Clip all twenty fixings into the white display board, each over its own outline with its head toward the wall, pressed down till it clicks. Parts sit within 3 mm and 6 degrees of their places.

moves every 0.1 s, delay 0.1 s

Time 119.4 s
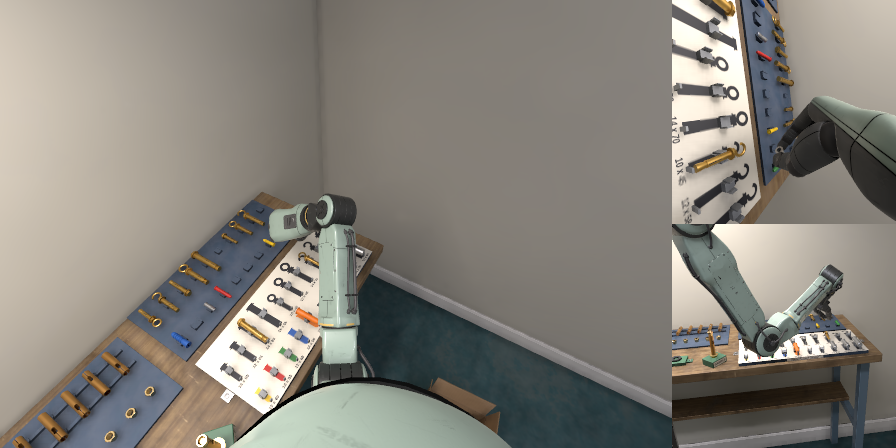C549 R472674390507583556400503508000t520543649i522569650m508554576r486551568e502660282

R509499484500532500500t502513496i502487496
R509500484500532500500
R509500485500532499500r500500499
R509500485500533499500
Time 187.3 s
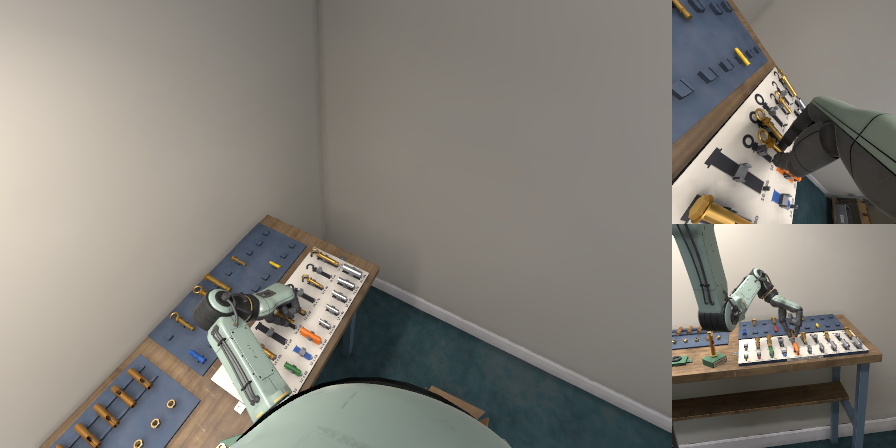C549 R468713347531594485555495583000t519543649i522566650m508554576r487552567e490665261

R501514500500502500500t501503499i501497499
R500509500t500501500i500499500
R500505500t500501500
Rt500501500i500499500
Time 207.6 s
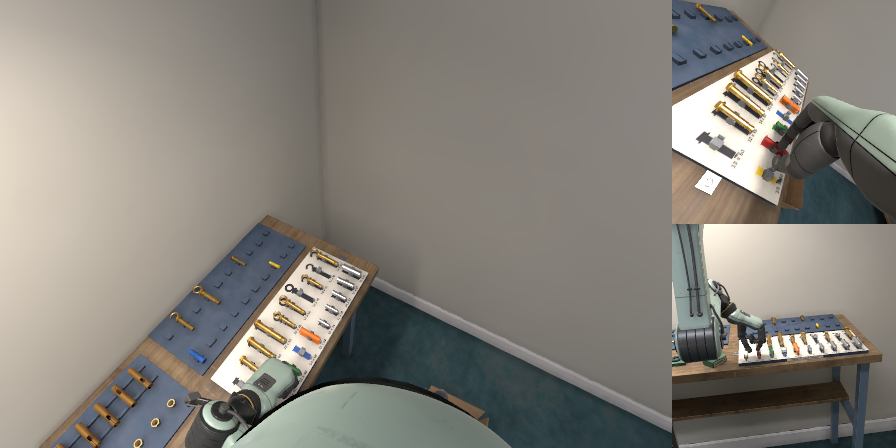C549 R464715302506600501552496585003t519538649i522570649m508552589r487548580e523665233

Ri499507502
R501515498i499508503
R501502498i499509503
R499488500t500498500i498511503
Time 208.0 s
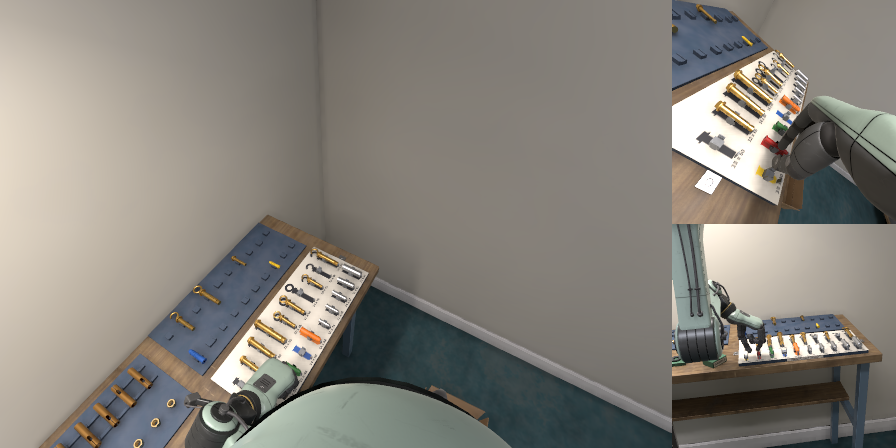C549 R464714302507600500551496586004t519538649i522571649m508552589r487548580e524665233

R491479511499500501500t500496500i498512501
R481477522501500502500i500502499
R470484533502500503500i500497499
R462490542503501504500
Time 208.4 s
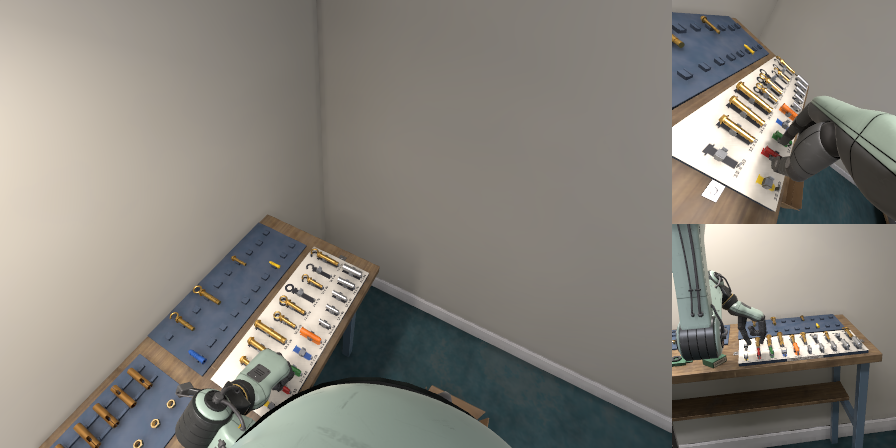C549 R459706308505600500551498586013t519535649i520581651m508552589r487548580e513667237

R460493546503501504500
R460495546503500504500
R460498544504501505500
R460499544505501505500
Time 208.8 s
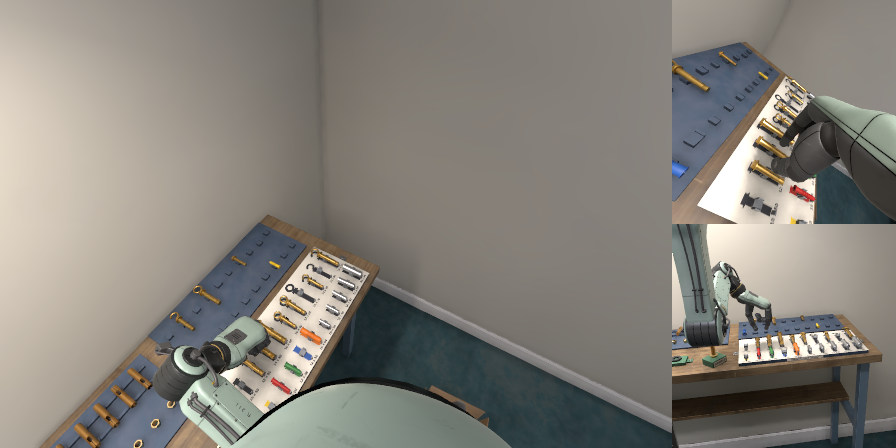C549 R442704328499600503552498585011t519535649i520578651m508552589r487548580e495667249

R460501545505500505500
R459503545504500505500
R459505545504501505500
R460507544504501505500
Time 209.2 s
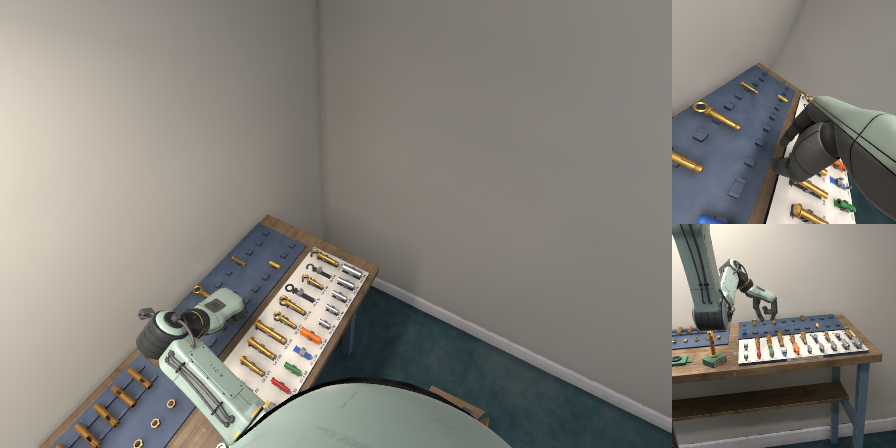C549 R423705348493599509554497584011t519535649i520578651m508552589r487548580e479662263

R464511539504500505500
R469513533504500504500
R479515523503500503500
R488514513502500502500
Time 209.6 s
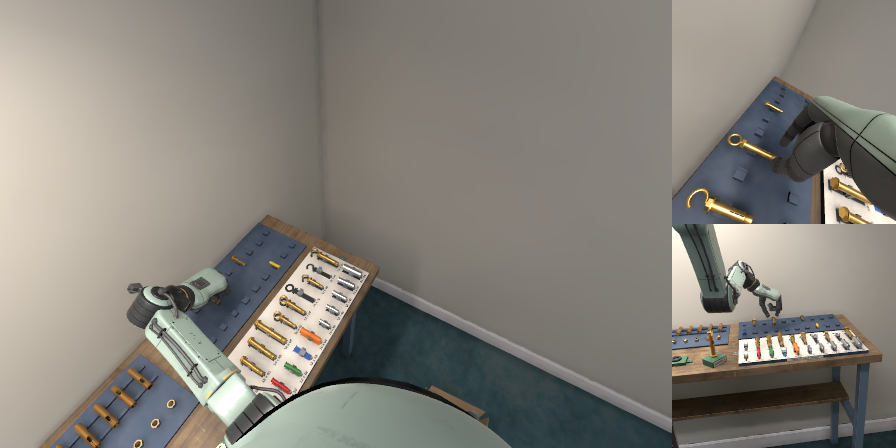C549 R409709365487598513554495584011t519535649i520578651m508552589r487548580e468655274

R495510505
hold
hold
hold
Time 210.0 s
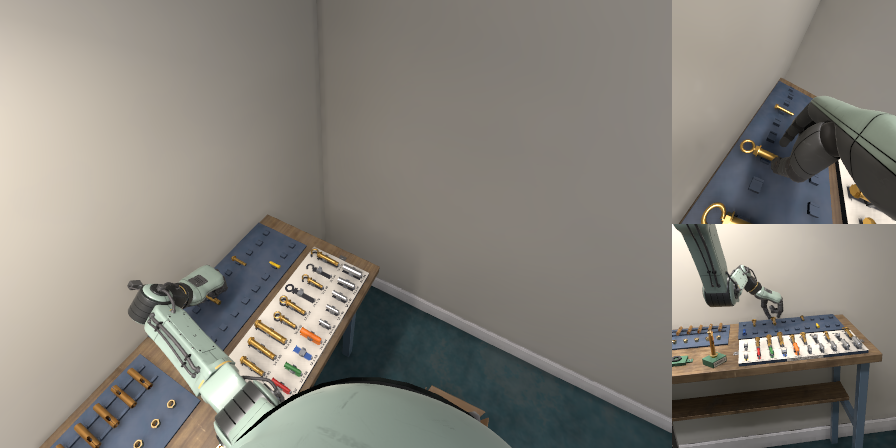C549 R406713368486598515555495584011t519535649i520578651m508552589r487548580e466655275

hold
R500508500
R500514499
R500515499
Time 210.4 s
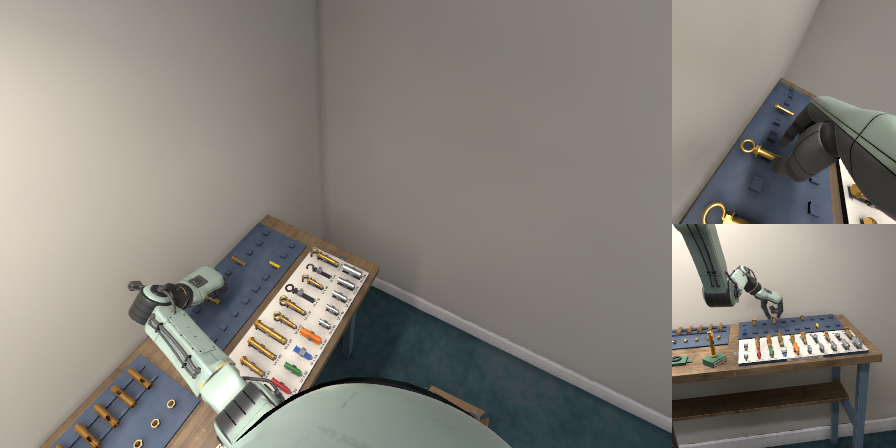C549 R406715367486598515554495584011t519535649i520578651m508552589r487548580e466654275

R500512500t500502500i501496500
R500508500t500506500i501493500
R500504500i501493500
Rt500505500i501493500
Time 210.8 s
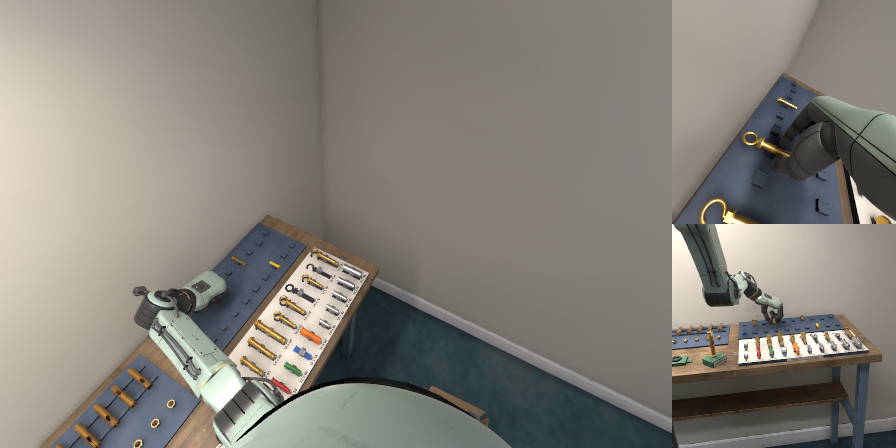C549 R406720367486598515554495584005t519538649i521573651m508552589r487548580e466654275

Rt500505500i501493500
Rt500501499i500497499
Rt500506498i501492497m500500499r500500499
R500501500t501512496i502486495m500500496r500500496
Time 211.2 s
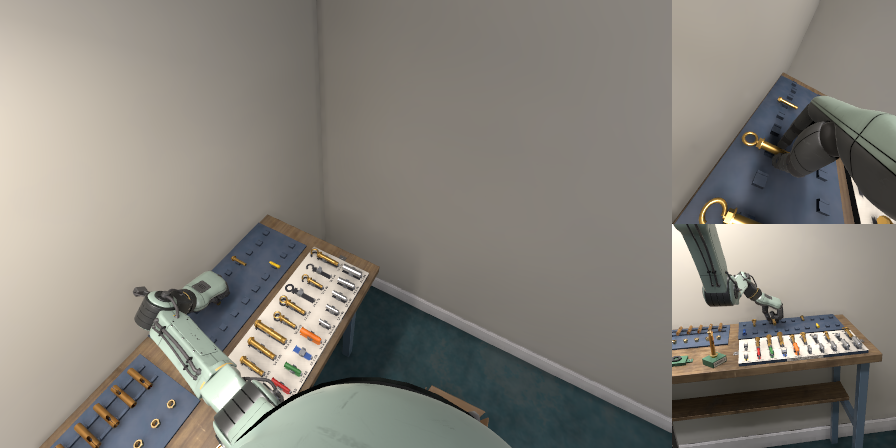C549 R406720367486598515555495584002t520540649i521570651m508552589r487548580e466654275

Rt501511497i502488496
Rt500507498i501492497m500500496r500500496
Rm500500496r500500497
R500498500t501507498i501493498m500500496r500500497
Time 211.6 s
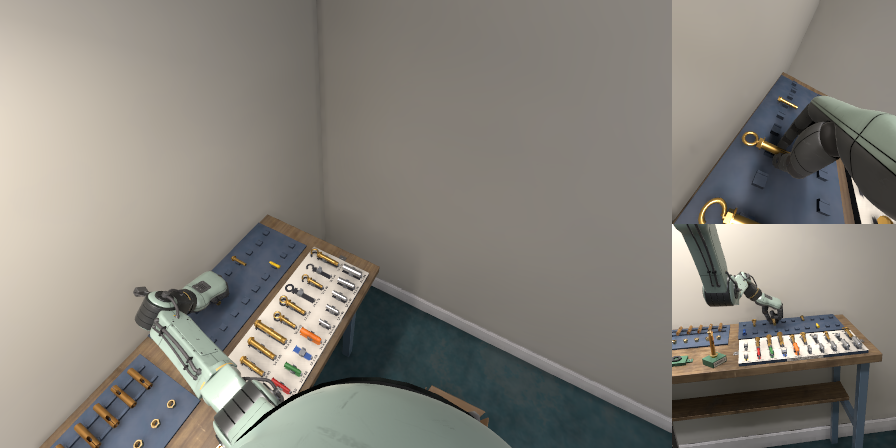C549 R406720367486598515555495584000t519541649i521569650m508552585r487548575e466654275

R504489500m500500496r500500497
R511479500m500500496r500501497
R525473501501500501500
R540472501i502491497m500501497r500501497
